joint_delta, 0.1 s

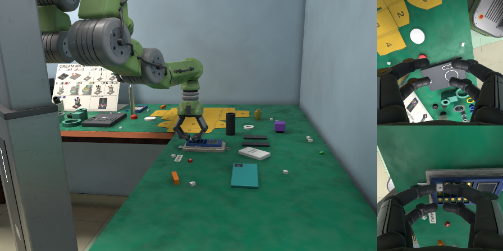R joints -25 -24 80 33 141 114 -142, 420 -42 31, -7 -6 -100, 64 -77 0, 11, tips 18 -14 131, 18 13 131, -18 12 130, -18 -12 130. L joints 33 -11 85 38 59 -147 47, 449 432 200, 0 0 -100, -94 -35 0, 34, tips 18 25 130, 18 -25 131, -18 -25 130, -18 25 131. Torso joints 710. Base. Camera -290 -892 398, 61 74 -27, 77 -64 -3

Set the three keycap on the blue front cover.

R511492520501489520488501t500500500i500500500m500500500r500500500 L500500500500500500500499t500500500i500500500m500500500r500500500 B500500500
